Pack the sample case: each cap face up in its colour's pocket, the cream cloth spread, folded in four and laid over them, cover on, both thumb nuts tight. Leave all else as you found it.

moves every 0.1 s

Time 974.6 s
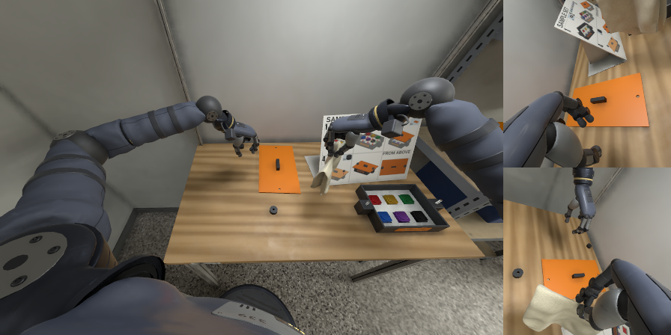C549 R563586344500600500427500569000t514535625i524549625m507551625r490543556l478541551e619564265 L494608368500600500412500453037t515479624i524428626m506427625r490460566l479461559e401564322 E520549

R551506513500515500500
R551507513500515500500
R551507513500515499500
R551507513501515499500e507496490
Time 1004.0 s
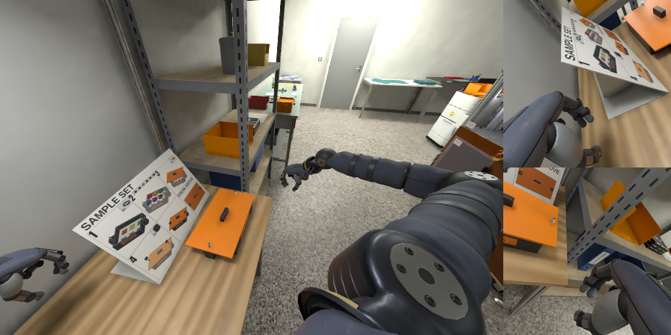C536 R541624387500600504429497570026t514526624i523568626m506567625r490540566l478539559e610559310 L378612291500600500498500400037t515479624i524427626m506427625r490460566l479461559e372569187 E459536

R486501482500495500500t501490500i500510500m500510500 L493503492500490500500t500505500i500495500m500495500
R478501471500492500500i500509500 L489505485500484500500
R472501462500489500500t500494500 L485506480500479500500
R468502456499487500500 L482508477500474500500
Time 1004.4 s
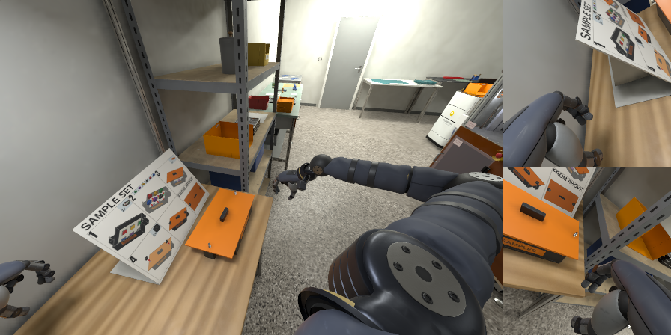C536 R533625376500600504421497562044t515517625i524577626m506577625r490540566l478539559e611559309 L373614286500600500520500402046t515483624i524423626m506423625r490460566l479461559e373569182 E459536

R465503454499487499500e499502501 L480508476500471500500
R464504455499486499500 L480509476500470500500
R464504457500486500500 L480509476500470500500
R464506458499486500500 L479510475500470500500
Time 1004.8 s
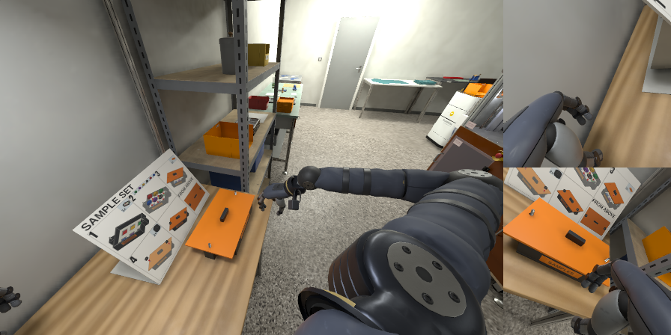C536 R516627355500600504409498542045t515516625i524577626m506577625r490540566l478539559e609559311 L363619274500600500564500423046t515484624i524423626m506422626r490460566l479461559e375569174 E459536

R463506460499486500500 L479509475500469500500
R461507462499487500500 L479509476500469500500
R460508462499487500500 L479509476499470500500
R459509462499486500500 L479509475499470500500
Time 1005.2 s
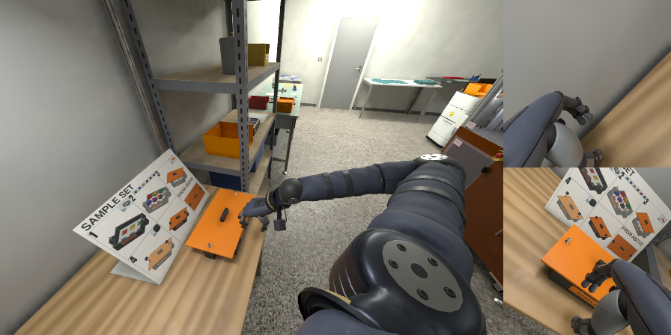C536 R499630338500600503403499523045t515516625i524577626m506577625r490540566l478539559e600557323 L354623263500600500591500459046t515484624i524423626m506422625r490460566l479461559e376570171 E459536

R457509460500486500500 L479509475500470500500e500500500
R455507457500486500500 L480510475500470500500
R454507454499487500500e442500540 L480509476500470500500
R454506452499487500500 L482510478499470500500
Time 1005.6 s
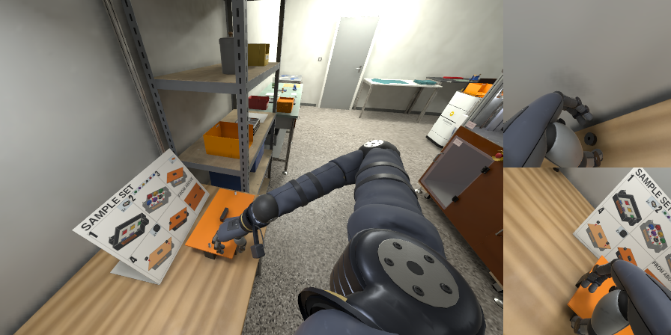C536 R482633322500600502400500506045t515516625i524577626m506577625r490540566l478539559e579557340 L347626254500600501600500497046t515484624i524423626m506422626r490460566l479461559e376571172 E459536

R455505450500486500500 L483510480499470500500
R458503444500486500500 L485510482500470500500
R461500441499487500500e424513514 L486509483500471500500
R464499440499487500500e425513507 L488509485499475500500
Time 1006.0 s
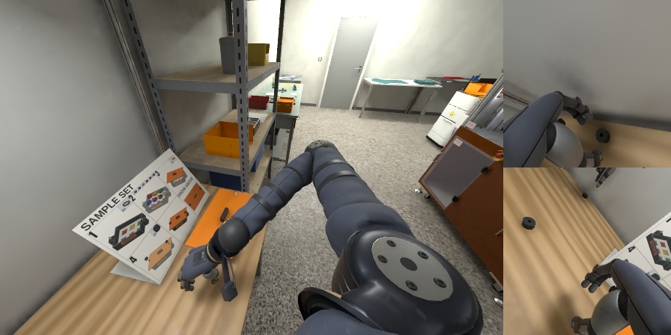C536 R462634295500600501401500483045t515516625i524577626m506577625r490540566l478539559e548562350 L339631245500600500589500545046t515484624i524423626m506422625r490460566l479461559e375574176 E459536

R465498441500486500500e426512500 L489510487500480500500
R469497441500486500500e428511492 L489516486500488500500
R473496442499486500500e433508486 L488521485
R475497444499486501500e437505480 L492522489
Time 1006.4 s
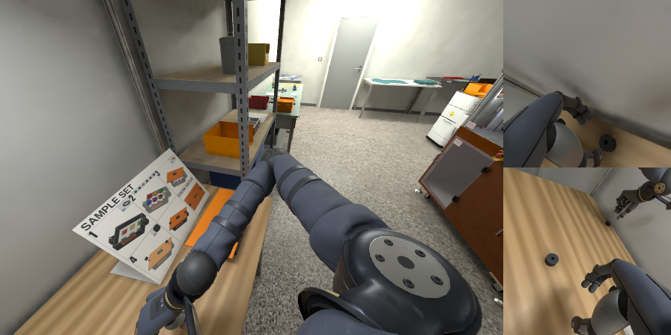C536 R449633270500600501407501463045t515516625i524577626m506577625r490540566l478539559e517566347 L335638239500600500582500558046t515484624i524423626m506422625r490460566l479461559e376576177 E459536

R475499447499485501500 L497518495
R476502452499484500500 L500511500
R479506458499485500500
R483511467500491500500
